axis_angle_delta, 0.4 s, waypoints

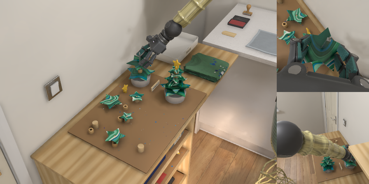R 897 -141 155, 52 44 -73, 66 -75 1, 76. Camera 98 1034 1151, 44 -62 -65, -83 -56 -3

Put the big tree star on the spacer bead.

position: 0.0 0.0 -4.4; rotation: 0.40 -0.92 0.08 0.2; gripper: 9.1
